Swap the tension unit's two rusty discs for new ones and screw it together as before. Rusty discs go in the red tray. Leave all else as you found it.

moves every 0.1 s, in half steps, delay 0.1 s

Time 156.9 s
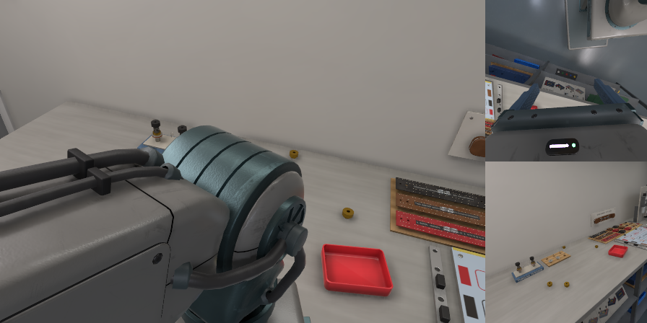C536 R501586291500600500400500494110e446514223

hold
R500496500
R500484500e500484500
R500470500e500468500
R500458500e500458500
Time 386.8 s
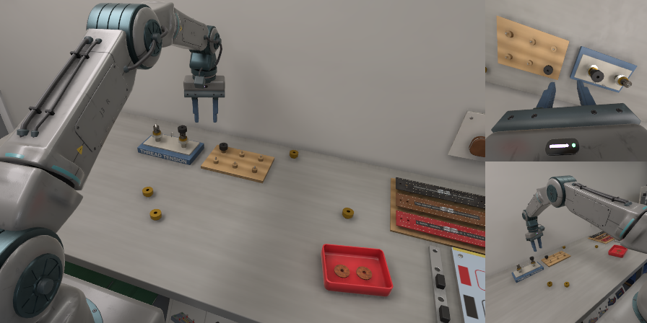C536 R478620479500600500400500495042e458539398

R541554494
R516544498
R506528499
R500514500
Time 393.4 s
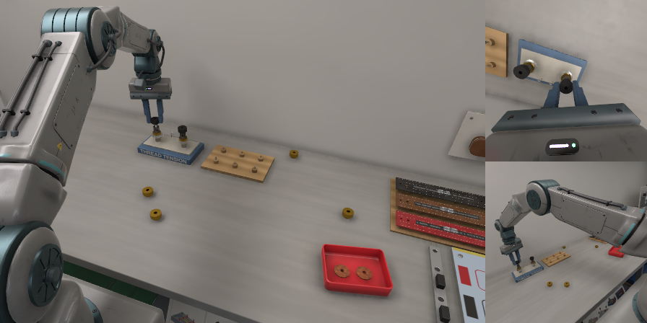C536 R439626485500600500400500495024e436541401

hold
R500502500
hold
hold
R500500498502544498500
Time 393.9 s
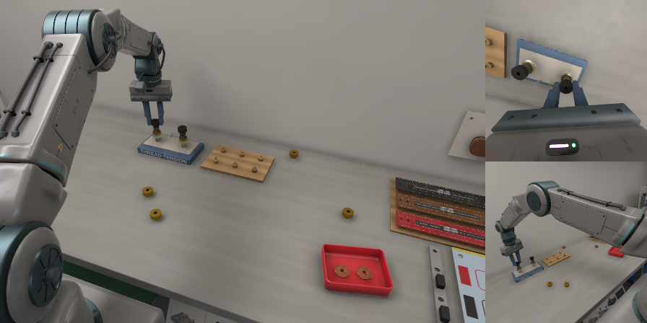C536 R439627485500600500400500495024e436542402

R500500498502590498500
R502500498500608500500
R502500498500610500500
R502500498500610498500
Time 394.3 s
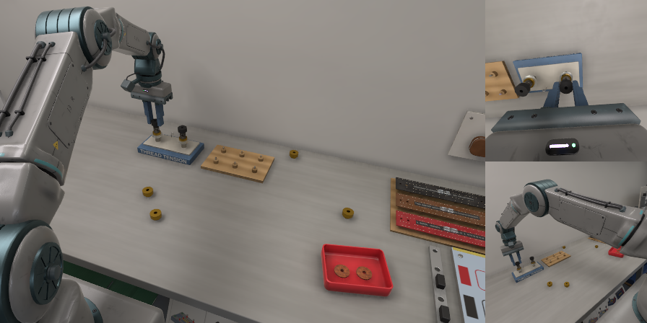C536 R439627485500600500411500545024e433541401

R500500500500610498500
R500500500500610498500
R502500500500610498500
R502500500500608498500
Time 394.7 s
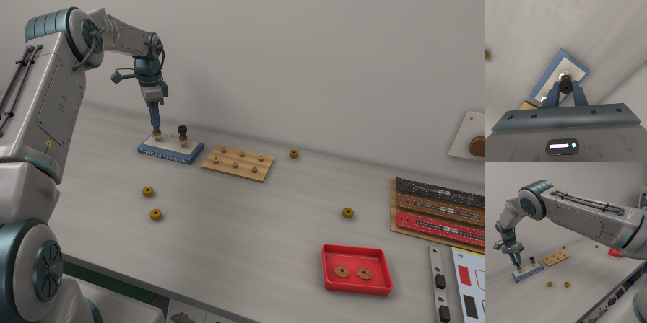C536 R439627485500600500472500596024e429542402

R502500500502608498500
R502498500502610498500
R502498500500610498500
R502498500500610498500
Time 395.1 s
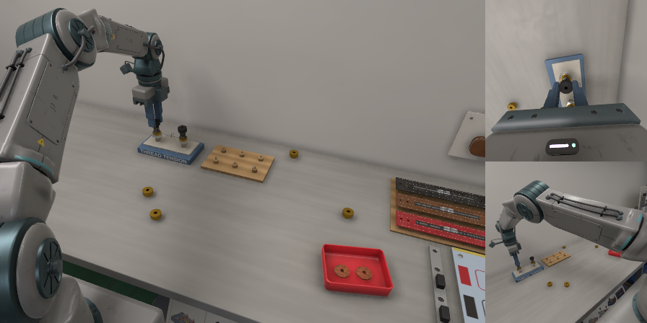C536 R439627485500600500550500587024e425544402

R502498500502602498500
R502498500502564498500
hold
hold
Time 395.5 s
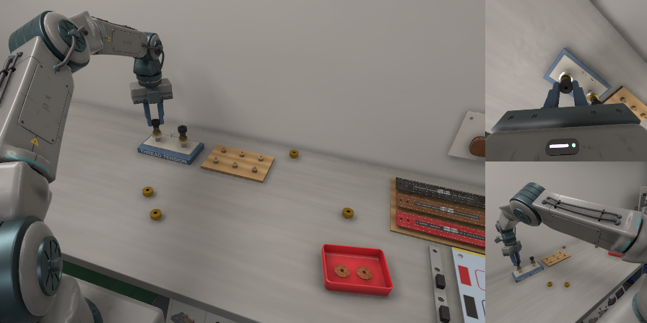C536 R439627485499600500592501538024e422545402

R502498500500500498500
hold
hold
R502498500500500498512
hold
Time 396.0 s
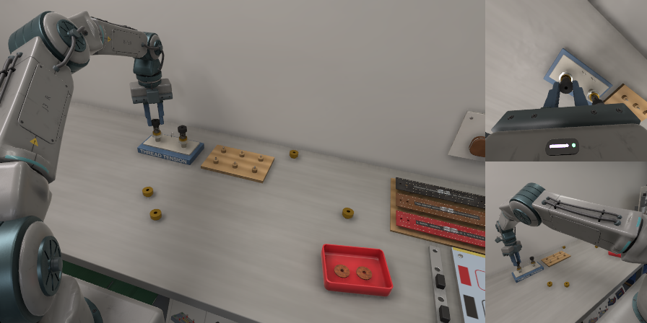C536 R439627485500600500594500535025e422545402

hold
hold
R500500500500492500500
R500500500500456500500e500500500
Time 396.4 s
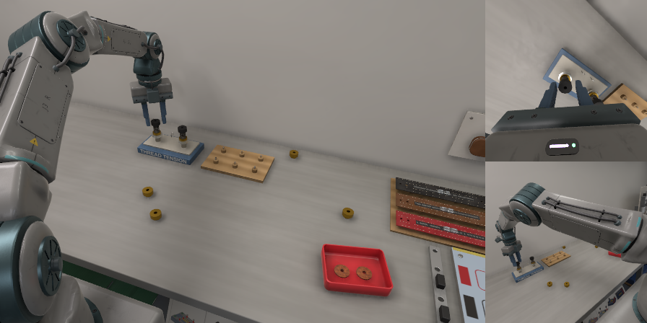C536 R440627485500600500594500535036e422545402

R500500500500418502500
R500500498498398502500
R500500498498394500500
R498500500500394500500
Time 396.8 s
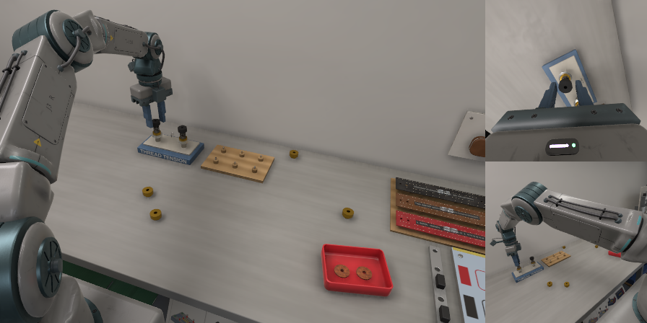C536 R440627485500600500557500582036e424544402

R498500500500394502500
R502500500500394502500
R502500500500394500500
R500500498498396500500
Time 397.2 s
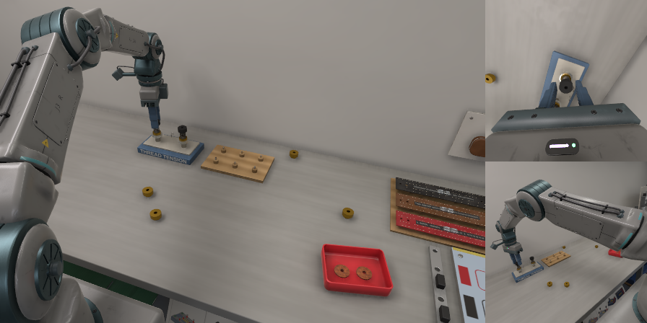C536 R440627485500600500482500598036e428542402

R498500500498396500500
R500500500500394502500
R500500500500394502500
R500498498500394500500
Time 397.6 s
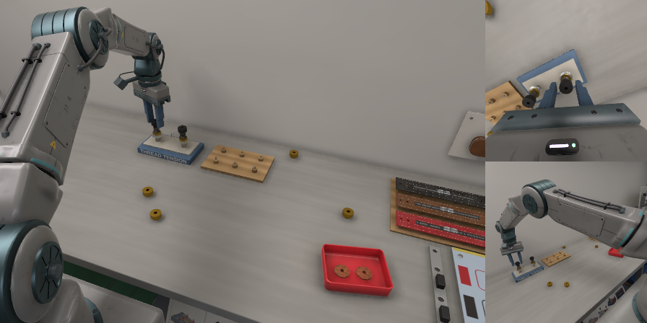C536 R439627485500600500424500565036e432541401

R498500500500394500500
R500500500498394500500
R500500500498394500500
R500500500500394500500e512498499
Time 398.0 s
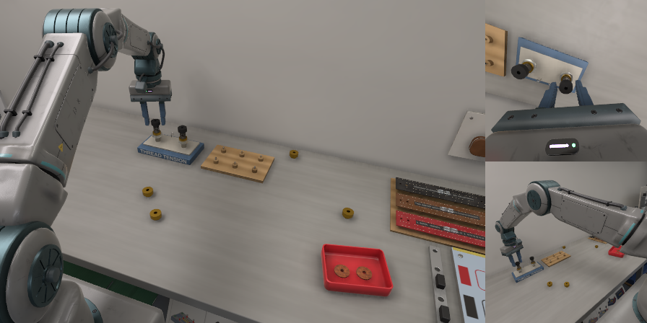C536 R439627485500600500400500492036e437541401

R500500498500394502500
R500500500500396502500
R500500500500396500500
R500500500500394500500
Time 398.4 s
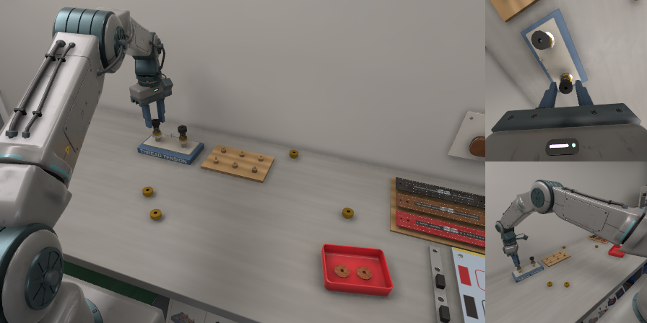C536 R440627485500600500442500418036e440541401

R498500500500394500500
R500500500498394500500
R500500500498394500500
R500500500500394502500
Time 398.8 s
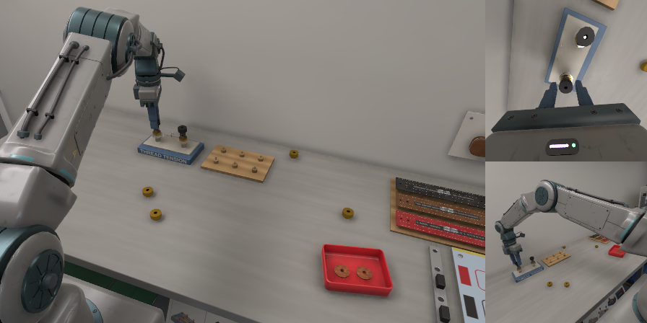C536 R439627485500600500518500402036e444542401

R500500500500394502500
R500500500500394500500
R498500500500402500500
R500500498500438500500
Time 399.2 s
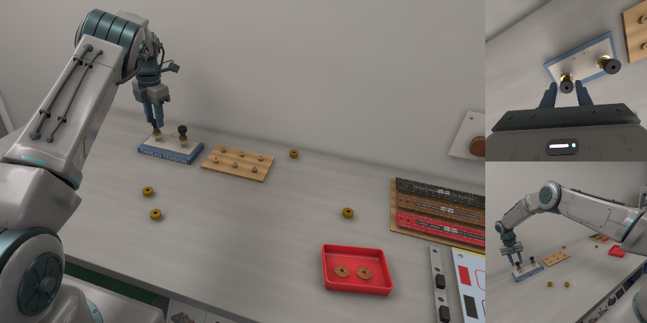C536 R439627485500600500582500443036e448543401

hold
hold
hold
R500500500500500500482
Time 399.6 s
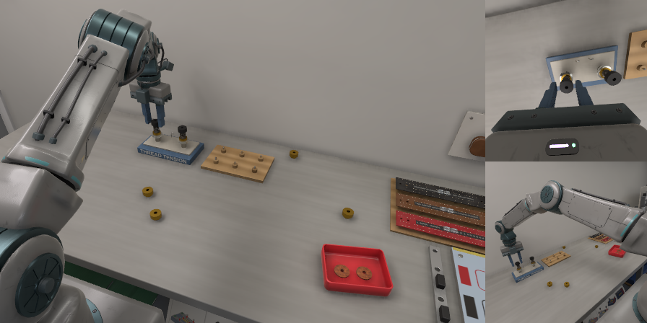C536 R439627485500600500591500458036e450543401

hold
hold
hold
R498500502500524500500
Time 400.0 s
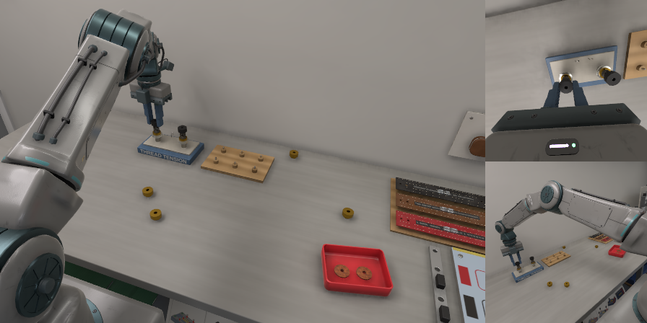C536 R440627485500600500591500458024e450543401

R500500502500566500500
R500500500500596500500
R500500500502604500500
R500500500502606500500
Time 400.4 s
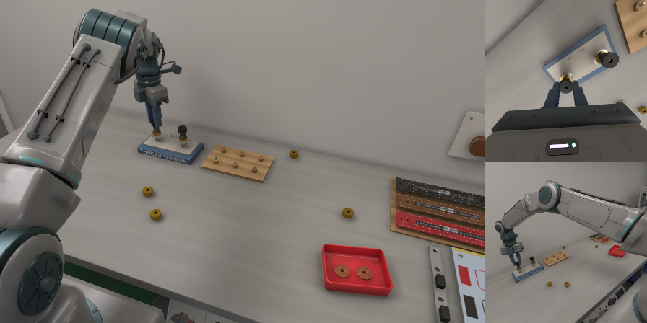C536 R439627485500600500559500419024e448543401

R500500500500606500500
R502500500500606498500
R502500500500606498500
R502500498500606500500
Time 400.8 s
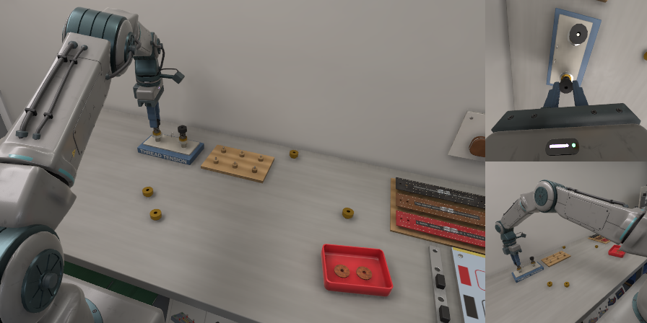C536 R439627485500600500485500401024e444542401

R502500498500606498500
R502500498500606498500
R502500498500606498500
R500498498500606498500
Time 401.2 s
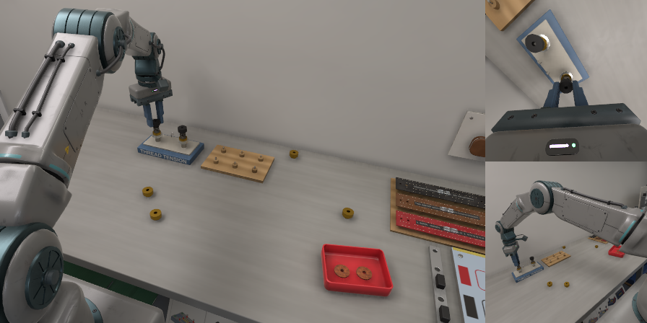C536 R439627485500600500419500441024e440541401

R500498496500606498500
R500498496500606498500
R500498496500606498500
R500498496500606498500
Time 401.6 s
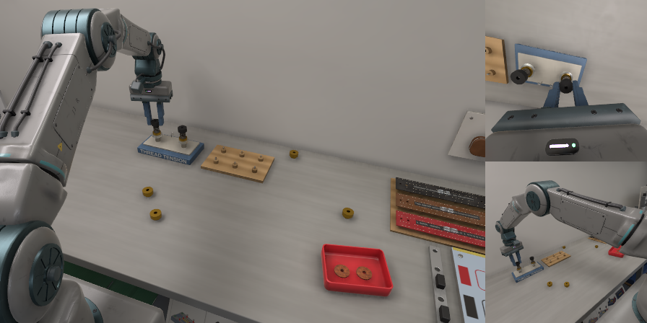C536 R439627485500600500401500516024e436541401

R500498496500604498500
R500498496500604498500
R500498498500606500500
R500498498500606500500
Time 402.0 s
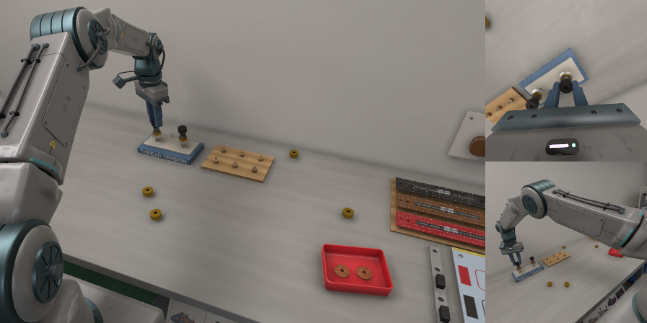C536 R440627485500600500441500581024e432542401

R500498498500606498500
R500498498500606498500
R500498500500606500500e474510501
R500498500500606500500
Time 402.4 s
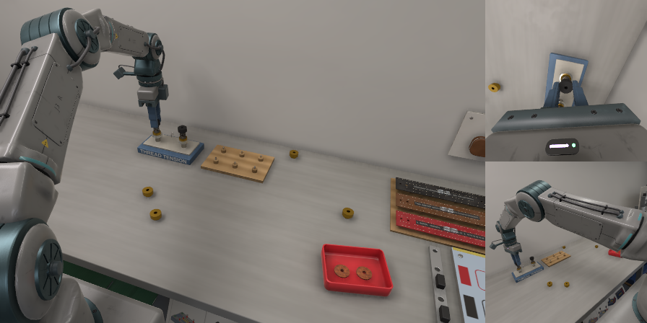C536 R440627485500600500515500599024e428543402

R500496500500606498500
R500496500502606498500
R500496500502606498500
R502496502500582498500
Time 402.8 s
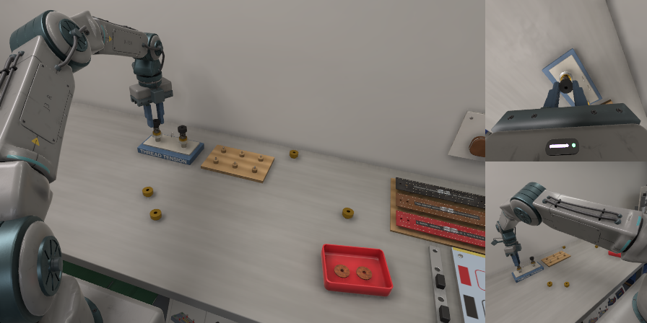C536 R439628485500600500581500559024e423545402

R502496502500540498500
hold
hold
R500500500500500500500
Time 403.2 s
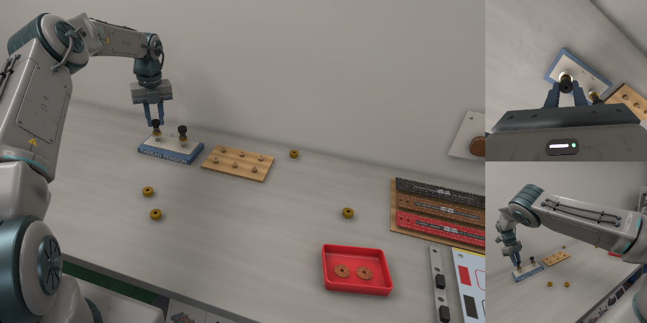C536 R439628485500600499594501534024e421546402

hold
hold
hold
R500500500500500500500
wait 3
R500500500500500500512
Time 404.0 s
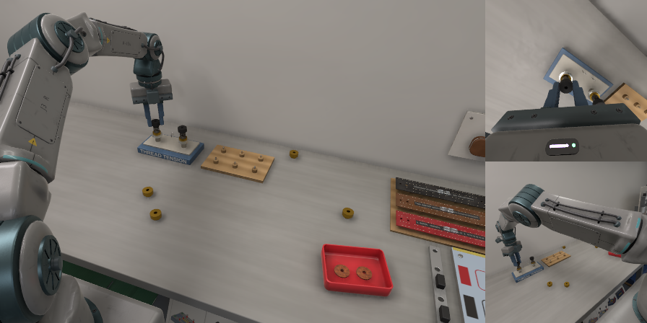C536 R439628485500600499594501534024e422546402

hold
hold
R502498500502470500500
R502498500502428500500
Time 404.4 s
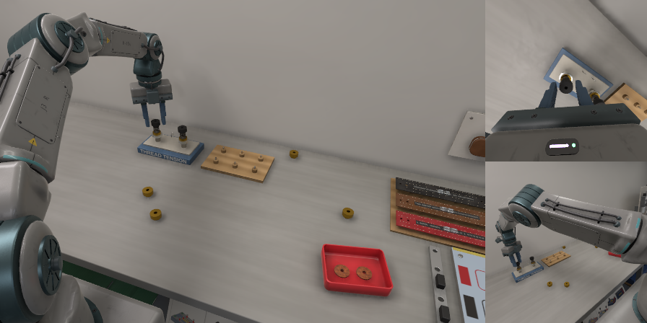C536 R439628485500600499593501536036e422546402

R502498500500402500500
R500500500498396500500
R500498502500394500500
R500498500500394500500
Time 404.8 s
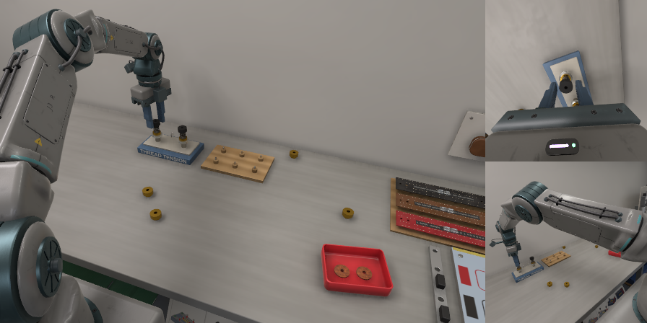C536 R439627485500600500548500588036e424544402

R502500498500394500500
R500502500498394502500
R500500500498394502500
R500500500500394500500
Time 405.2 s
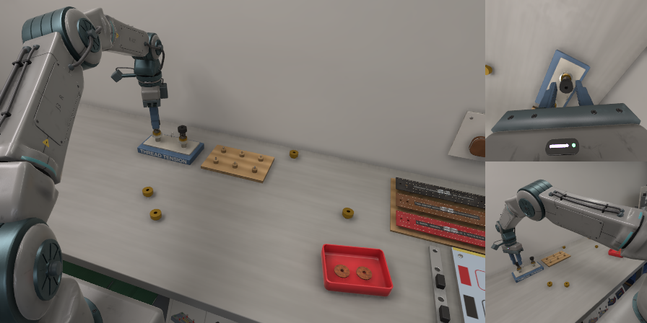C536 R439627485500600500481500598036e429542402

R500500498500394500500
R498498500498394500500
R500500500498396500500
R500502500500396502500
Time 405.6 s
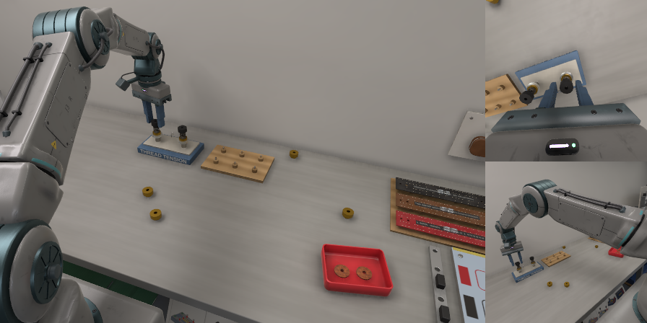C536 R439627485500600500412500547036e433541402

R500500500500394502500
R500500500500394500500e512498499
R500500500500394500500
R498500498498394500500
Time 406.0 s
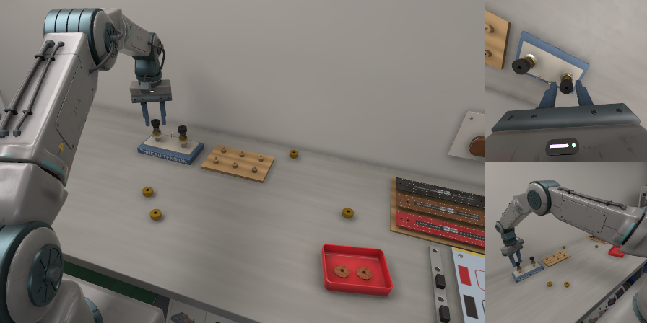C536 R440627485500600500404500471036e437541401

R500500500498394500500
R500500500500394502500
R500500500500394502500
R502500498500396500500
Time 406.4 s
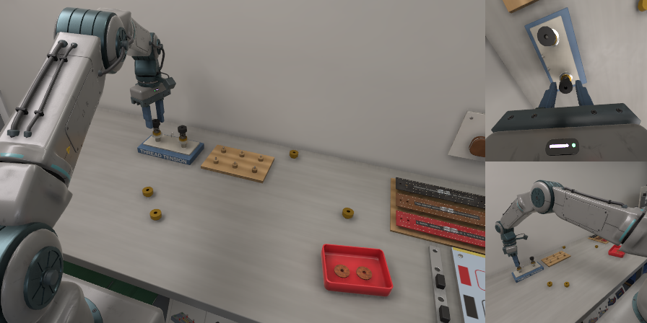C536 R439627485500600500445500417036e441541401

R500500500500396500500
R498500500500394500500
R500500500500394500500
R500500500498394502500
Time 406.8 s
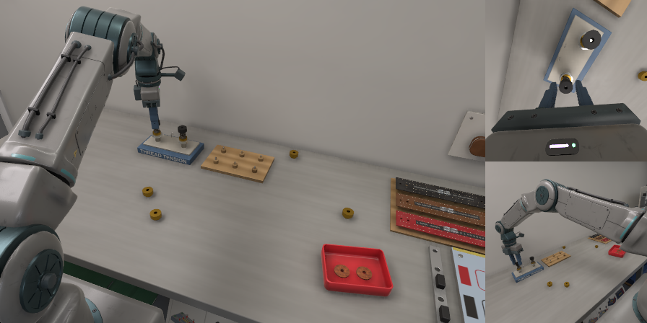C536 R440627485500600500529500404036e445542401

R500500500498394502500
R500500500500396500500
R498500500500422500500
R498500500500464500500
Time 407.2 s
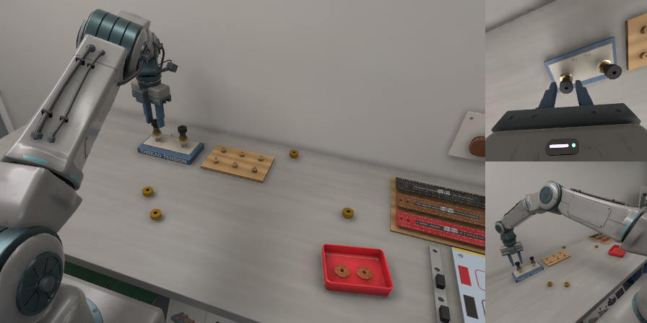C536 R440627485500600500587500450036e449543401

R500500500
hold
R500498500500500500482
R500500500
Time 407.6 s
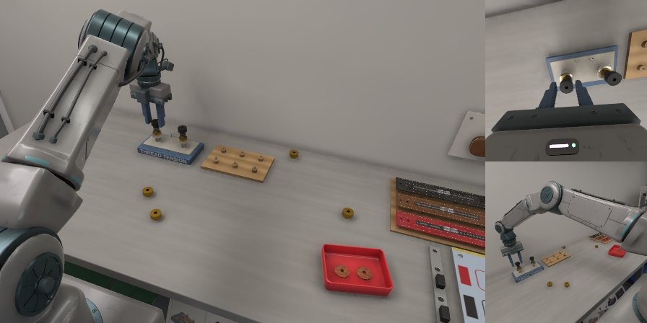C536 R440627485500600500591500458036e450543401

hold
hold
hold
R498500500500528500500
R498502500500570500500
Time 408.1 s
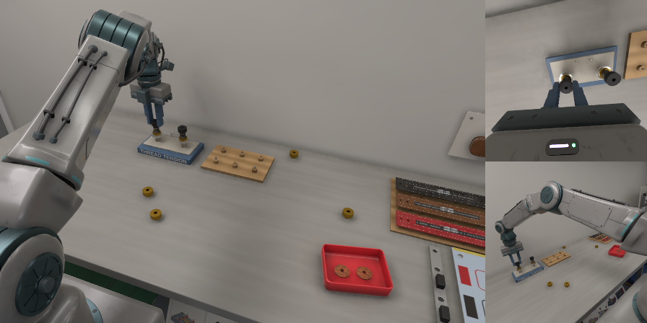C536 R440627485500600500590500456024e450543401

R500500500502596500500
R500500500502604500500
R500500500500606500500
R500500500500606500500
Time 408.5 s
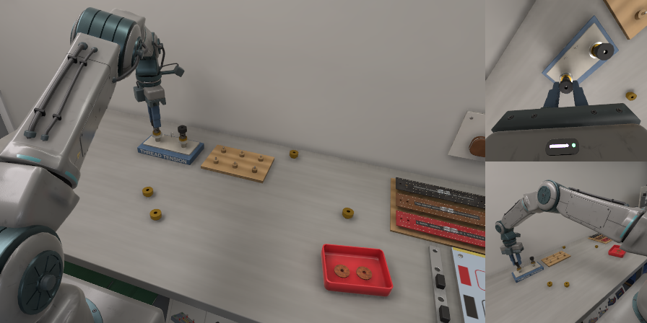C536 R440627485500600500540500409024e447542401

R500500498500606498500
R500500498500606498500
R500500498500606498500
R500500498500606498500
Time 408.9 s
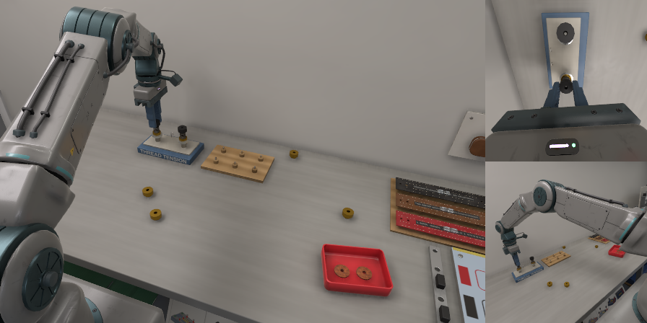C536 R439627485500600500464500407024e443541401

R500500498500606500500
R500500498500606500500
R500500498500606498500
R500500498500606498500
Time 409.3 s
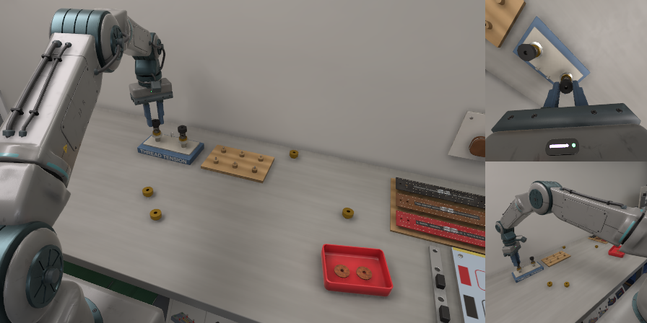C536 R439627485500600500408499460024e439541402

R500500498500606498500
R502500498500606498500
R502500498500606498500
R502500498500606498500e472502499
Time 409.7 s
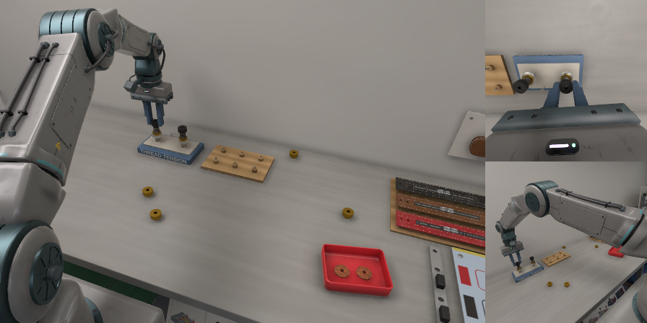C536 R439627485499600500407499536024e435541402

R500500498500606498500
R500498498500604498500
R500498498500604498500
R500498498500606498500
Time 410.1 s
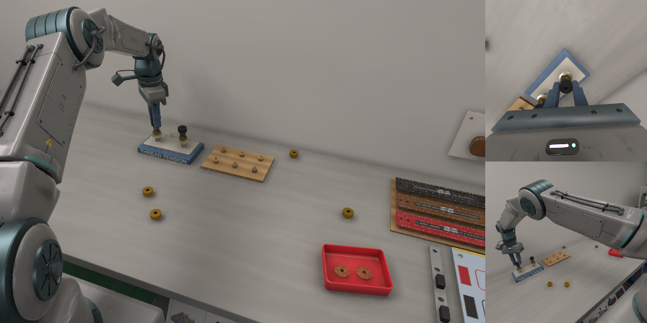C536 R439628485499600500459500591024e430542402

R502498498500606498500
R502498500500606498500
R502498500500606498500
R502498500500606498500
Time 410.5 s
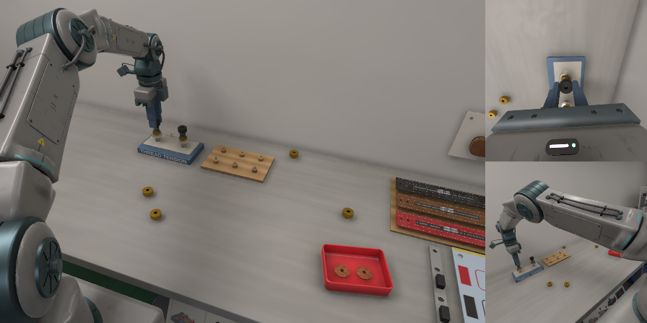C536 R439628485499600500536500593024e426543402

R502498500500606498500
R502498500500606498500
R502498500500578498500
R502498500500536498500
